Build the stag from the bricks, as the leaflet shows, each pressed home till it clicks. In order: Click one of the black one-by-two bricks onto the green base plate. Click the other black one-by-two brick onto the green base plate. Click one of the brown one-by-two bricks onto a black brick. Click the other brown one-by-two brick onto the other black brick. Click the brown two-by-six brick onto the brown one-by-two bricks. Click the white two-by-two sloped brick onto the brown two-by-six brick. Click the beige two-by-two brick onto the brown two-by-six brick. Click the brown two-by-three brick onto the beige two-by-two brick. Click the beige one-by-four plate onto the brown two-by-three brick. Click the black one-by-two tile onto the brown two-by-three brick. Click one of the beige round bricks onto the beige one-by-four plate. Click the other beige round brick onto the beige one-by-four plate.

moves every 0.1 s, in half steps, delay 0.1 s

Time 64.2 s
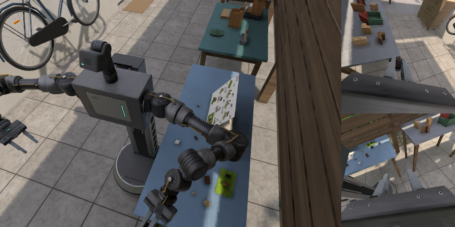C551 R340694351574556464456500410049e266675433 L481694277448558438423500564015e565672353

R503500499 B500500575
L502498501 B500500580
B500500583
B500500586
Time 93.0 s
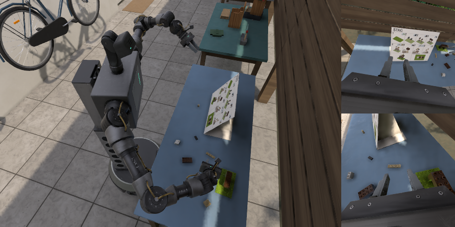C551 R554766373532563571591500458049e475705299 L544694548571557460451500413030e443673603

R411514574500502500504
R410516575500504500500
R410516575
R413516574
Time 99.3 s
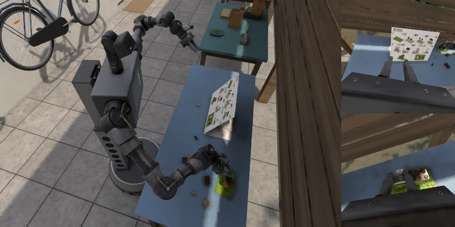C551 R584770354572563470462500408031e489724320 L544694548571557460451500413030e443673603

R500512500
hold
R498508499
hold
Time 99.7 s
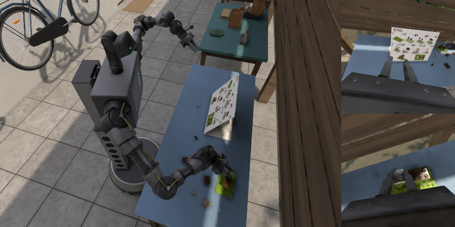C551 R584771354572562470462500408031e489723320 L544694548571557460451500413030e443673603

hold
R498512499
R498518499
R498522499
R498524499502500505500
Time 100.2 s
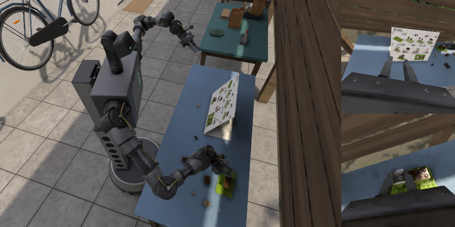C551 R584771354573562470462501408031e489723320 L544694548571557460451500413030e443673603

hold
R498522499
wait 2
R498512499
R498504499500498504515
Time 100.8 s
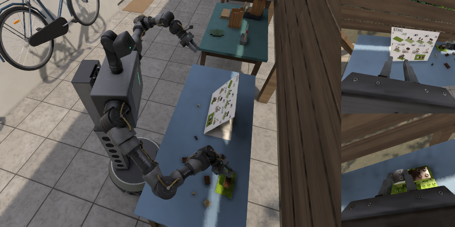C551 R584771354572562471462501408031e488724320 L544694548571557460451500413030e443673603

hold
R498502499
hold
hold
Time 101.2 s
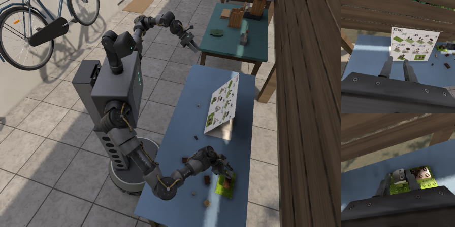C551 R584772354572563471462501407046e488724320 L544694548571557460451500413030e443673603

hold
hold
R502470501500496500500
R498442499500488500500
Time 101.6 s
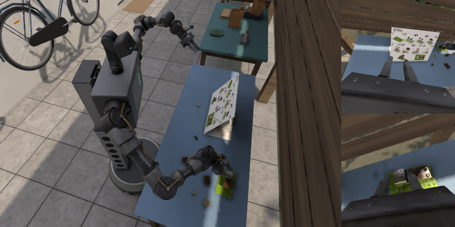C551 R584772354571564471463500407046e488724320 L544694548571557460451500413030e443673603

R483434485500476500500
R465454467499468502503
R449480447499462502500
R440502438499458502505
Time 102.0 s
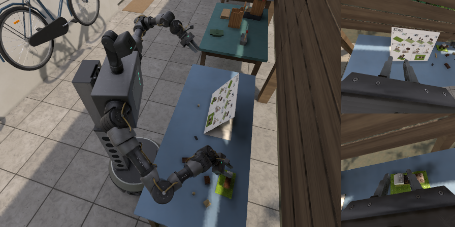C551 R580761350575564483478500402049e480718310 L544694548571557460451500413030e443673603

R433522432502456501500
R433526432502456501500
R431530433500456500500
R429530432500456500505
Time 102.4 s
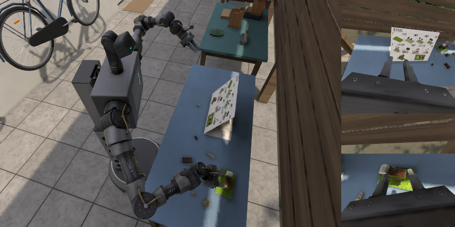C551 R568764338576565505506500400051e461709295 L544694548571557460451500413030e443673603

R428532430500458500500
R428532430502458501500
R432534431500458500500
R437534439500462500500
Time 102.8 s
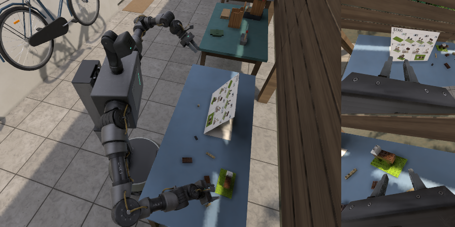C551 R556770326572565523530500405056e451701289 L544694548571557460451500413030e443673603

R455540457499472502500
R476544477501482503503
R496530491500490500500
R499514497
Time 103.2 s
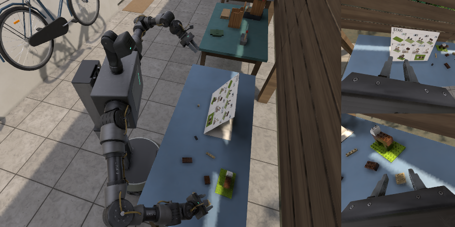C551 R547778317566566537549500413056e447700288 L544694548571557460451500413030e443673603

R500502500500500500500
R499500502
hold
hold
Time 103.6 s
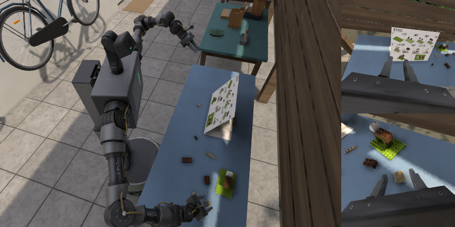C551 R546779317565565538550500413059e447700288 L544694548571557460451500413030e443673603

hold
R509520505500500500495
R515538510500500500487
R515546510
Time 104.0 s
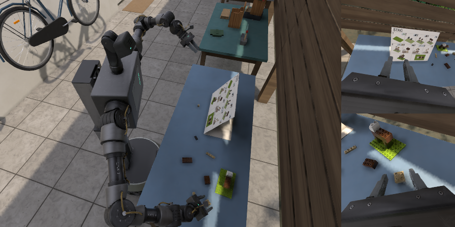C551 R547781317565565538550500413059e449703289 L544694548571557460451500413030e443673603

R507538504
R503522499
hold
R500500500
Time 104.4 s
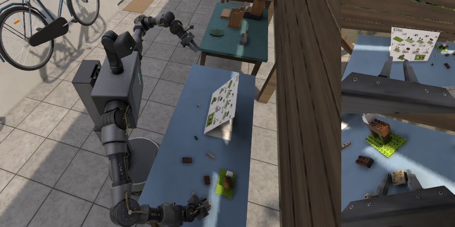C551 R549787318565566538550500413046e450707291 L544694548571557460451500413030e443673603

R499500502500500500476
hold
hold
hold
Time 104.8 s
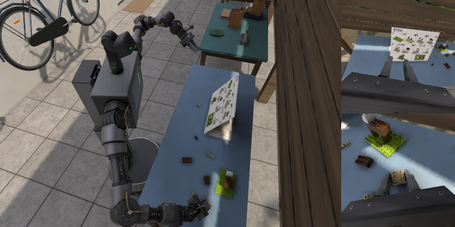C551 R549787318565565538550500413031e450707291 L544694548571557460451500413030e443673603

hold
hold
R505470503500496500500
R515444510500490500500
R536430527500478500500
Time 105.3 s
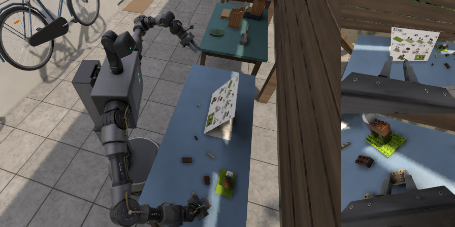C551 R550784319565565539551500414031e451704290 L544694548571557460451500413030e443673603

R552442544500466500500
R563452552500458500500
R566460551500456500500
R565462553499456502500
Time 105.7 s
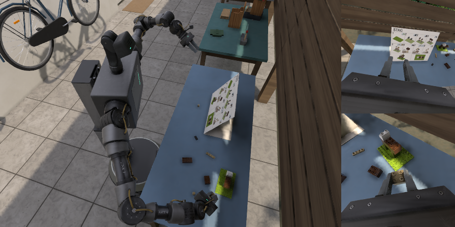C551 R558774325557565550566500425031e459704292 L544694548571557460451500413030e443673603

R565464553499456502500
R563466552499456502500
R560472551500458500500
R547490540500468500500
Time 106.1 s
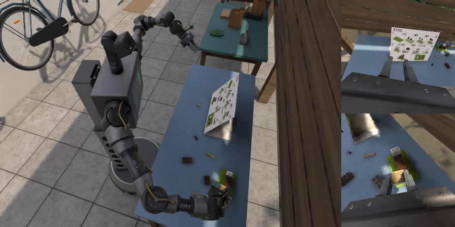C551 R571767336537565566587500451031e490699307 L544694548571557460451500413030e443673603

R532510525500478500500e587478576
R515520510e546494546
R506516501498496499500e516500517
R501512498e500502500
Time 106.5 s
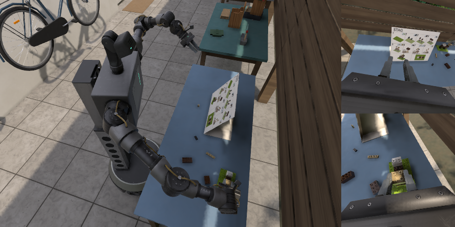C551 R577768341528565571593500463031e501697318 L544694548571557460451500413030e443673603

R500510500e496502495
hold
R500502500
hold
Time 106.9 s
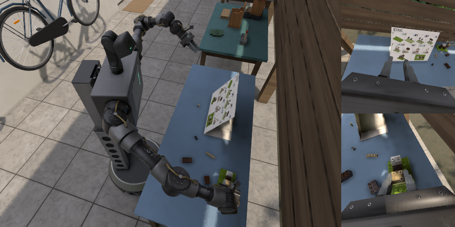C551 R577770341528565570593500463031e501697317 L544694548571557460451500413030e443673603

hold
hold
R497502501
R497504501
hold
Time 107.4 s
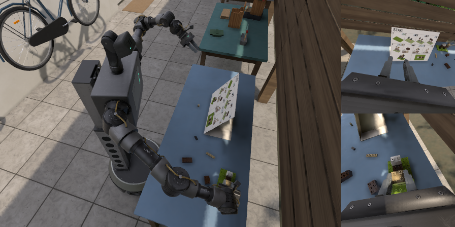C551 R577770341528565570593500463031e501697317 L544694548571557460451500413030e443673603

R500504500
R500508500
R500510500
R500508500
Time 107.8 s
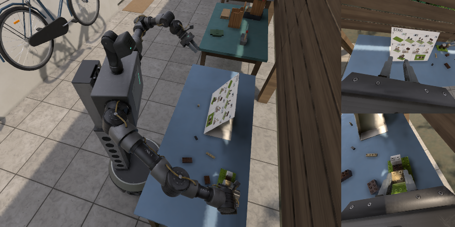C551 R577771341528565570593500463031e501698317 L544694548571557460451500413030e443673603

hold
hold
R500512500499500502500
R500518500
R500522500
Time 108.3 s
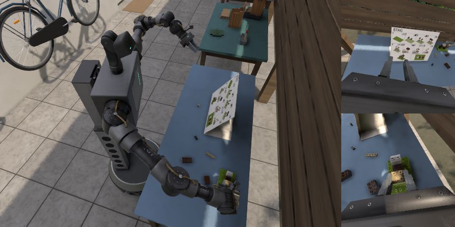C551 R577771341529565570593500463031e501698318 L544694548571557460451500413030e443673603

R500524500497500501500
hold
hold
hold
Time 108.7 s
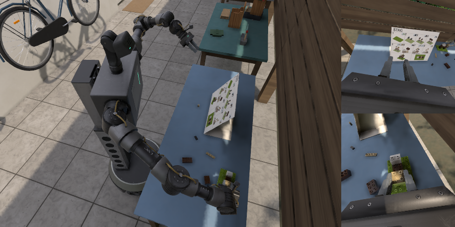C551 R577771341529565570593499462031e502698319 L544694548571557460451500413030e443673603

R500512500
R498504499496500503515
R498502499
hold
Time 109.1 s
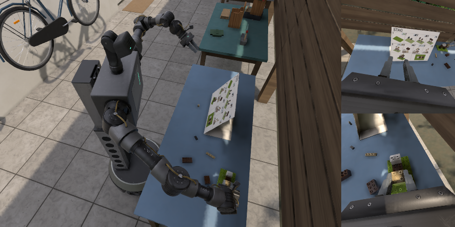C551 R577771341528566570593500462033e501698318 L544694548571557460451500413030e443673603

R500500500500500500500
hold
hold
hold
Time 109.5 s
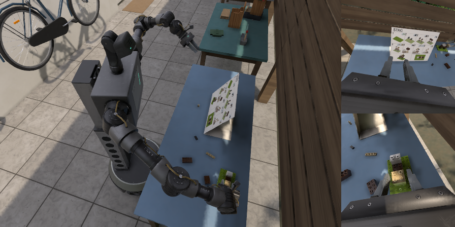C551 R577771341528566570593500462046e501698318 L544694548571557460451500413030e443673603

hold
R500470500500506500500
R499442502500516500503
R487434503500528500500
R472452506500536500508
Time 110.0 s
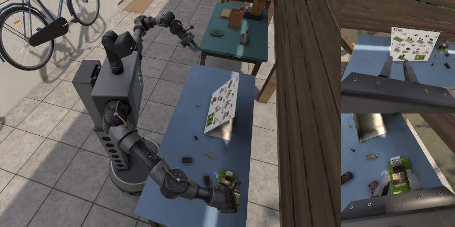C551 R577767341531566568591500458046e497696313 L545694548571557460451500413030e443673603

R461474510500542500500
R457490514500544500504
R453502517501544498500
R450508519501544498504
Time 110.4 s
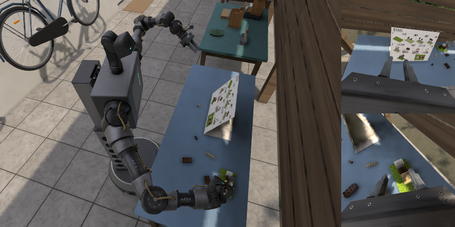C551 R570760343549567556575500434058e473699296 L544694548571557460451500413030e443673603

R448514518501544498500
R448516518500544500505
R447518516502544501500
R447518516502544501504
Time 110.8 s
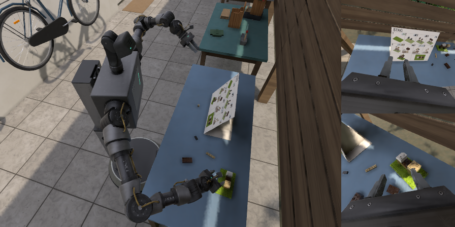C551 R561763346562567541555500416067e463701293 L544694548571557460451500413030e443673603

R447522516500544500500
R452526516500542500503
R462538512500542500500
R478550509500540500500
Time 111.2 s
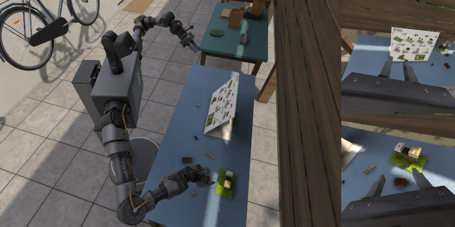C551 R550767349572567519525500403074e457704292 L544694548571557460451500413030e443673603

R495560504500534500500
R511558501498524499500
R513540497
R505518498
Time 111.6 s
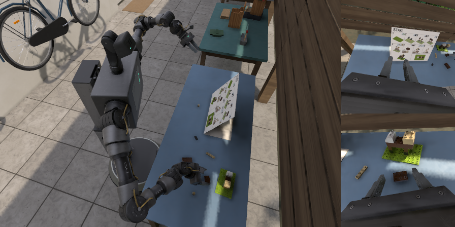C551 R550778350574567504505500400074e459714296 L544694548571557460451500413030e443673603

hold
hold
hold
R511520501500500500496
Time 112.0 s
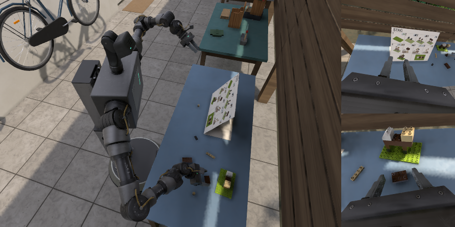C551 R550779350575566503505500400074e459714296 L544694548571557460451500413030e443673603

R520538501500502500488
R517548502
R507538499
R500524500
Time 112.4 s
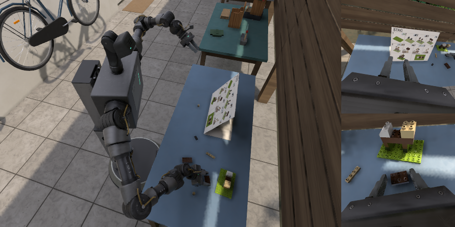C551 R553784350575567503504500400062e460718299 L544694548571557460451500413030e443673603

hold
R500500500
R500498500500500500476
hold
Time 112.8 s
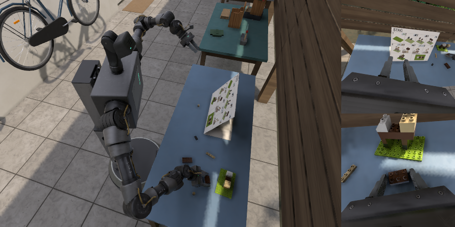C551 R553787350575566503504500400062e460720300 L544694548571557460451500413030e443673603

hold
R500500500
hold
hold
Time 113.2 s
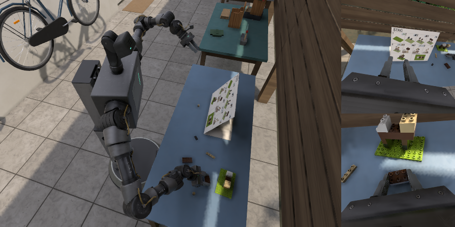C551 R553787350575566503504500400047e460720300 L544694548571557460451500413030e443673603

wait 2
R500470500500502500500
R504440497500506500500
R520414488500514500500
R539412477502522501500
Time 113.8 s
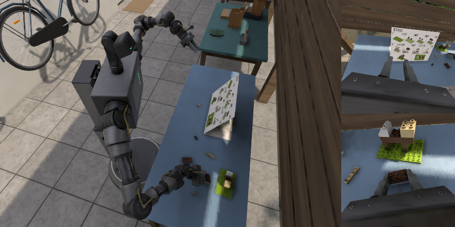C551 R553782350575566501502500400047e460718299 L544694548571557460451500413030e443673603

R563418465502532501500
R579430455500536500500
R588444451499540502500e585490536
R583454452499538502500
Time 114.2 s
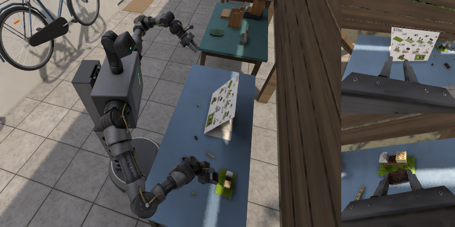C551 R566765343574566486481500402047e473713302 L544694548571557460451500413030e443673603

R565480466500530500500
R540506478500520500500
R520520488498512499500
R507516495
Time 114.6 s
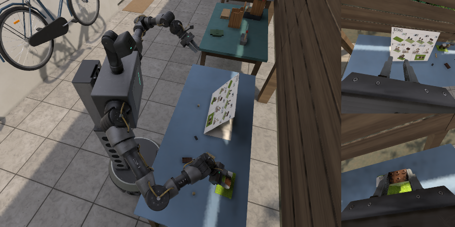C551 R576762337570567474465500407047e481713307 L544694548571557460451500413030e443673603

R501512498
hold
hold
hold
